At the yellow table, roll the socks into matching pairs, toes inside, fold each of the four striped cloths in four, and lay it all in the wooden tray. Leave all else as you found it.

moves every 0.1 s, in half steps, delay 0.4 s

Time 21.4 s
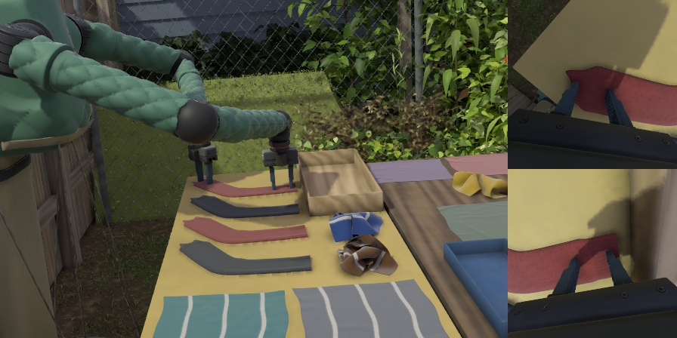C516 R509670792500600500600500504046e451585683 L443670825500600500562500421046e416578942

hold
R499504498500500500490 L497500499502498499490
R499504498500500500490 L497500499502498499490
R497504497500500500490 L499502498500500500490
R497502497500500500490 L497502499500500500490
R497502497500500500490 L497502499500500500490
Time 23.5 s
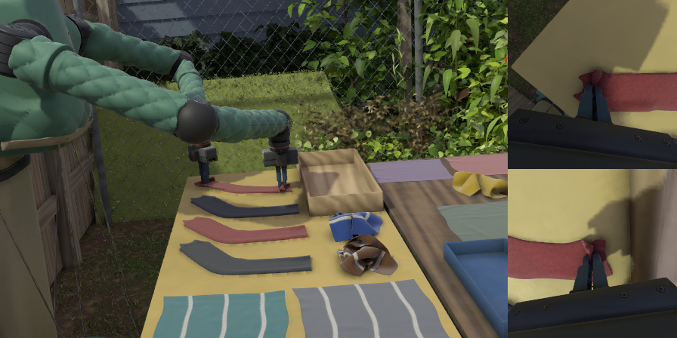C516 R509670792500600500600500504004e451586683 L444670825500600500562499422004e416578942

hold
hold
L497504499
R499504496
hold
L496502500
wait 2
R499502496
R497498497 L497498499
R497480497 L497480499
R496458495 L499458496
R497434492500502500500 L497434492
R495424487 L498426488
R495424476 L500426477503502501500e527476488
R498432465 L499434464e540480475
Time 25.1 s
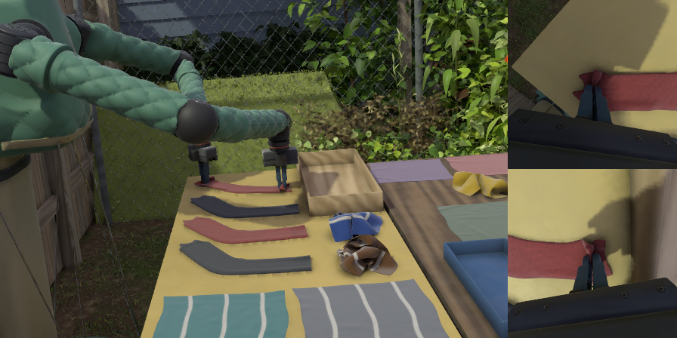C516 R509669792500600500600500504004e451585682 L444669825500600500562500421004e416578942

R499438445 L501438444e550490462
R498444430 L498444430e557500447
R495460419e483474442 L497460424e559510440
R497470416 L496472420e559514433
R497484422 L497486424e554516433
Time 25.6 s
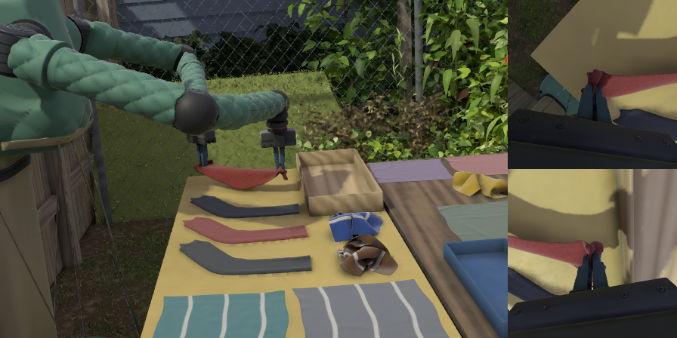C516 R508652787500600500600500503004e451578675 L444652820500600501561500421004e421572941

R497494422 L496494425e550520433
R497498422 L495498423e548524427
R498498420 L496498420e546522423
R497498418 L498500420e544522422
R496498414 L497498416e542522416
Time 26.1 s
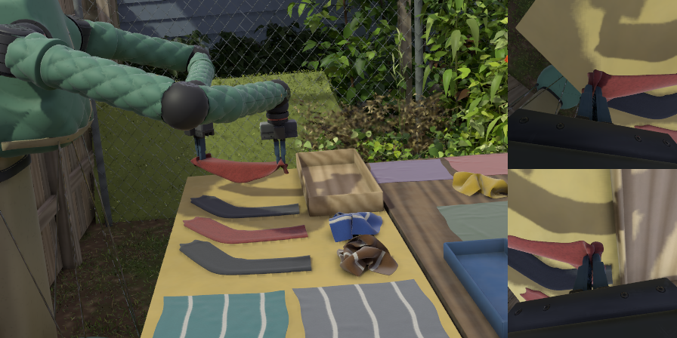C516 R509642768500600500600500503004e446570659 L444643801500600501561501421004e435574925

R495498417 L495498417e538520420
R497496416 L495498417e535520417
R497496416 L497498416e533518415
R497496418 L497498416e529518417
R496498420 L495498419e526514416
